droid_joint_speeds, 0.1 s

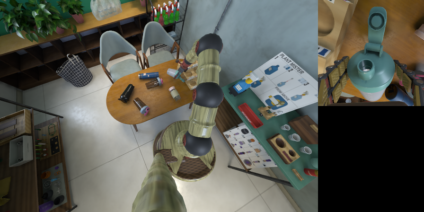R joints 13 51 17 79 31 25 91, 736 -97 109, 22 17 -96, -75 66 -5, 92. Torso joints 213. Camera 36 182 1058, 35 -4 -93, -11 -99 0

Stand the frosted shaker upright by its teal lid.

[-0.34, 0.09, -0.22, 0.00, -1.96, 0.12, 1.55, 0.37, 0.000]
